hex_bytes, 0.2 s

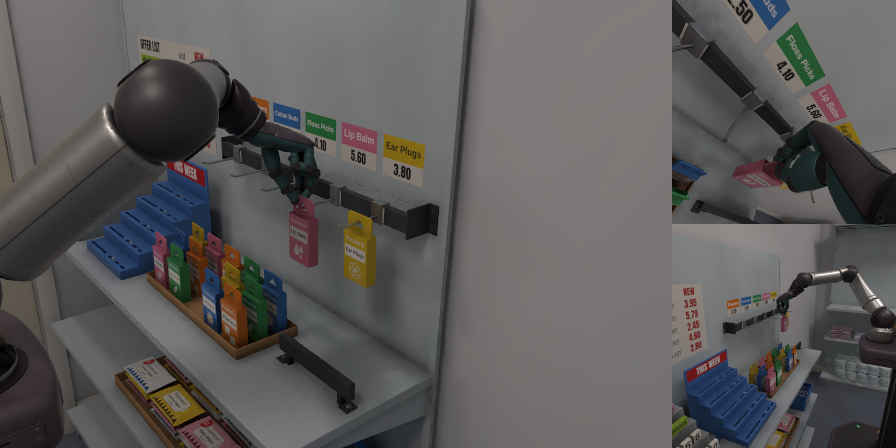R -60 351 998, 25 95 -18, 81 -10 57, 0, tips 14 40 124, 23 52 126, 6 54 125, -10 43 56, -22 41 51. Base. Camera 642, 0 37 93, 100 -1 0

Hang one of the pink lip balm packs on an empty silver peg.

8248C8826800800800FFF800800800800800800800800800800800800800800800800800800
